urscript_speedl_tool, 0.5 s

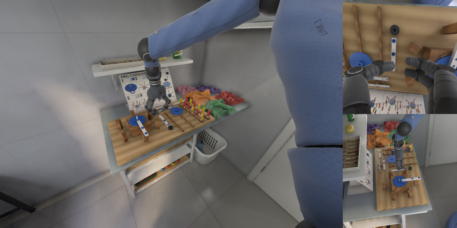R -75 401 593, 6 100 3, -85 7 -53, 22, tips 0 -23 159, 15 22 160, -15 22 160. Base. Head -10 35. Camera 514, 0 58 82, 100 0 0

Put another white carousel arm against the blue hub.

speedl(in_tool([-0.021, -0.035, 0.115, 0.02, 0.00, 0.00]), a=5)
rq_move(217)
set_thumb([0.000, 0.000, 0.000])
set_index([0.000, 0.000, 0.000])
set_middle([0.000, 0.000, 0.000])
set_base([0.000, 0.000, 0.000])
set_head([0.00, 0.00])
